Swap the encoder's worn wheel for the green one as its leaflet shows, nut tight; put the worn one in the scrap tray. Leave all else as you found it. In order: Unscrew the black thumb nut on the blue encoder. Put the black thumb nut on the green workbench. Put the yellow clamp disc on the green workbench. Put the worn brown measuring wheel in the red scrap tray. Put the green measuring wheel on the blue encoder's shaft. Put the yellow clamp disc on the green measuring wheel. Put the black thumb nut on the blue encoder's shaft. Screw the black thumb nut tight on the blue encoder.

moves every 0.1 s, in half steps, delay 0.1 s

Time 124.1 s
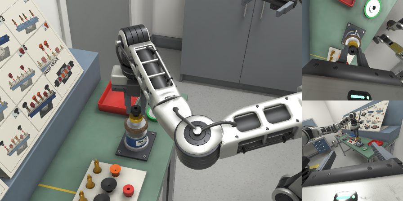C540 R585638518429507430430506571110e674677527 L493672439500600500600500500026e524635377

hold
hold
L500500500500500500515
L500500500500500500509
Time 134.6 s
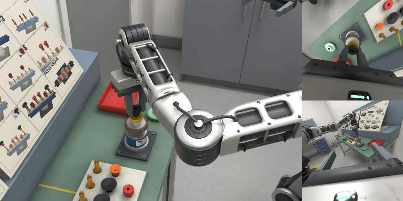C540 R585638518429507430430506571110e674677527 L493672439500600500417500445026e523631375

L500500500500380500500
L500500500500380500500
L500500500500380500500
L500500500500380500500
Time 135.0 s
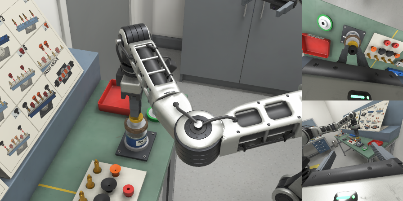C540 R585638518429507430430506571110e674677527 L493672439500600500492500400026e523632375

L500500500500380500500
L500500500500380500500
L500500500500380500500e500500500
L500500500500380500500
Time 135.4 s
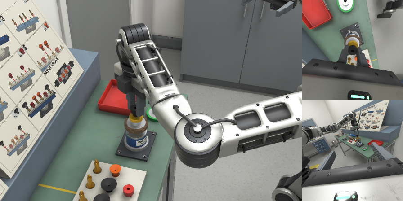C540 R585638518429507430430506571110e674677527 L493672439500600500572500431026e524634376

L500500500500380500500
L500500500500406500500
L500500500500454500500
L500500500500488500500
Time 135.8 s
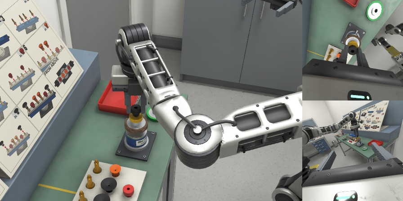C540 R585638518429507430430506571110e674677527 L493672439500600500600500506026e524635377

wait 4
L500502500
hold
hold
L500502500500500500515
L500502500500500500509
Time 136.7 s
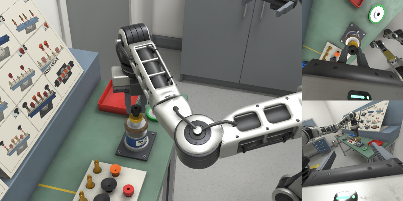C540 R585638518429507430430506571110e674677527 L493672439500600500599500512026e524635377

hold
hold
L500500500500526500500
L500500500500574500500
